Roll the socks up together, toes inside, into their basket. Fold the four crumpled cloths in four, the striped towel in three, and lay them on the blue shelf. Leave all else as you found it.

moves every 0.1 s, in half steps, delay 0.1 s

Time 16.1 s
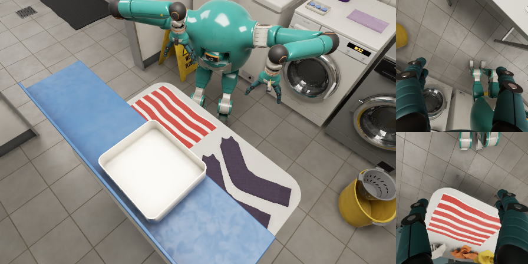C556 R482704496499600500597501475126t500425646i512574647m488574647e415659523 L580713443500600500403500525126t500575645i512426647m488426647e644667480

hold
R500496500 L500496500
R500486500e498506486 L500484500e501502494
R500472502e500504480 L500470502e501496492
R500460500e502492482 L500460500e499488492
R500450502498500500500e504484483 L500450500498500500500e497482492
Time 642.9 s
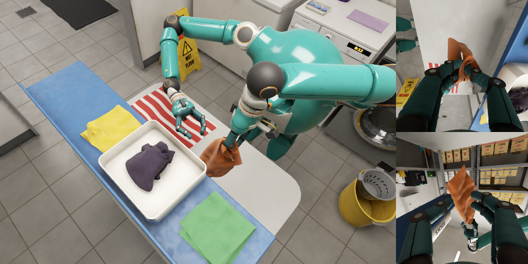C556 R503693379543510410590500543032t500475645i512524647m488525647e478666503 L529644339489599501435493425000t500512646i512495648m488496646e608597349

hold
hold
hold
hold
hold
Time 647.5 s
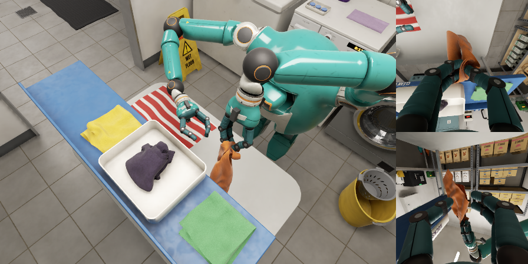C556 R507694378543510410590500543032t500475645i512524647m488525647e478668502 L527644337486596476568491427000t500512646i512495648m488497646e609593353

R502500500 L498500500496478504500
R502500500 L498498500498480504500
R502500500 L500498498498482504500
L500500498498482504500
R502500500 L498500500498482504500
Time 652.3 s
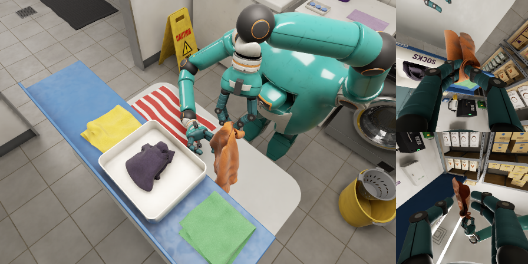C556 R513699364530464412594499533032t500475645i512524647m488525647e494714490 L524625340491594467593496464000t500512646i512495648m488497646e601590366

R509494475500510500500m500502500
R511494473500512500500i500502500
R511490469500514500500
R510490467500516500500
R512488462500516500500
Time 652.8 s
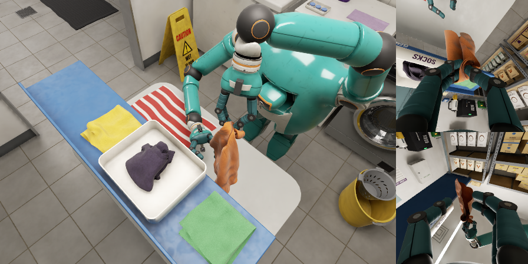C556 R515697357522464409597499523037t500472645i512527646m488527647e500721485 L524625340491594467593496464000t500512646i512495648m488497646e601590366

R512488460500518500500
R510486459500518500500
R510488459500518500500
R508486461498512500500
R506488463500508500500
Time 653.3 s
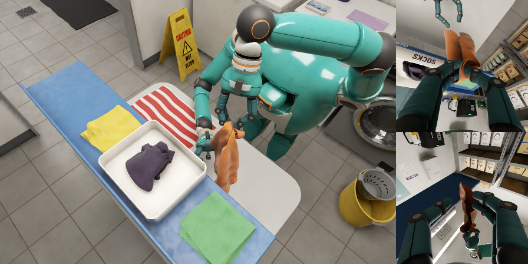C556 R517693347507464407600500507038t500472645i512527646m488527647e514731473 L524625340491594467593496464000t500512646i512495648m488497646e601590366

R502488468
R501488472
R501488476
R502492478
R501494488
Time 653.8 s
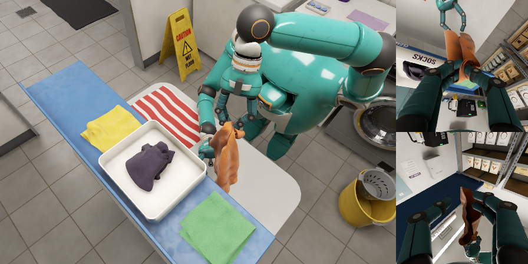C556 R518690338503463407600500504038t500472645i512527646m488527647e517732464 L524625340491594467593496464000t500512646i512495648m488497646e601590366

R500498496
hold
hold
R501496492
R502492484
R504490481
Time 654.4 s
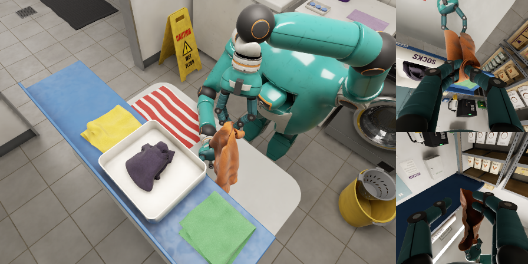C556 R518689335503464407600500504038t500472645i512527646m488527647e517731461 L524625340491594467593496464000t500512646i512495648m488497646e601590366

R502490482
R502490482
R502490482
R501494488
R500498496
